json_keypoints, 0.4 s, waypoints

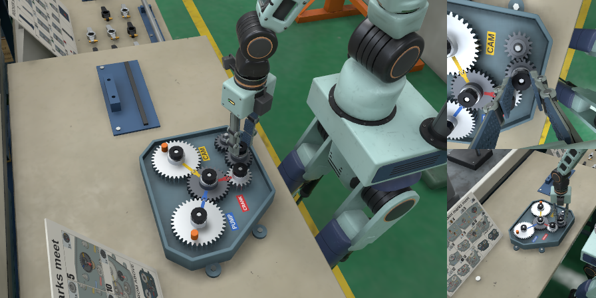R 299 -32 101, 0 0 -100, -91 -41 1, 31. Base. Camera 605 551 828, -27 -60 -75, -94 34 7
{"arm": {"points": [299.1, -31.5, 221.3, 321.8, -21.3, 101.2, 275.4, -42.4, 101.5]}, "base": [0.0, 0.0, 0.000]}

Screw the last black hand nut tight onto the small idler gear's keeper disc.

{"arm": {"points": [298.9, -31.5, 221.4, 328.6, -18.1, 101.3, 268.6, -45.6, 101.5]}}
